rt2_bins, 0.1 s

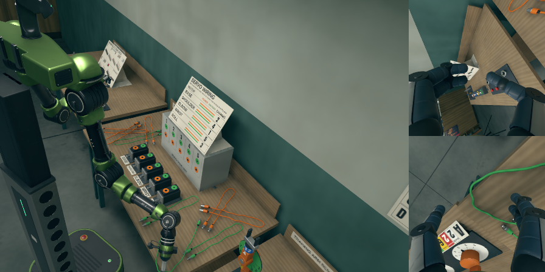R 83 -658 54, 0 0 -100, 86 52 0, 119, tips 0 -69 146, 12 68 147, -12 67 147. L 661 402 336, 83 25 -49, -48 -10 -87, 30, tips 0 24 130, 12 -22 130, -12 -22 130. Base. Camera -526 -1141 1359, 69 42 -59, 59 -80 11

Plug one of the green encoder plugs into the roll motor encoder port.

0 132 131 137 126 124 119 50 128 132 128 128 125 128 128 125 127 128 128 128 128 128 128 195 128 128 128 128 128 128 128 128 128 128 128 128
